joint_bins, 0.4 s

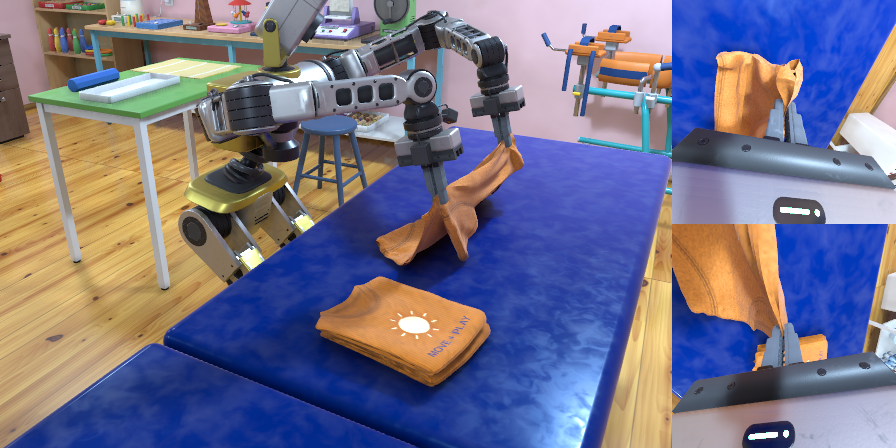R joints 112 38 -102 92 -85 81 -40, 531 -175 165, 28 2 -96, 96 5 28, 4. L joints 120 40 -113 92 100 -76 -43, 533 205 165, 28 1 -96, 96 -3 28, 4. Torso joints 231. Base. Camera 924 -1173 615, -48 77 -43, 85 52 -1

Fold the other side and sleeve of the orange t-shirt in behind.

129 127 129 127 127 128 127 11 128 127 129 126 128 127 128 14 128 128 128 128
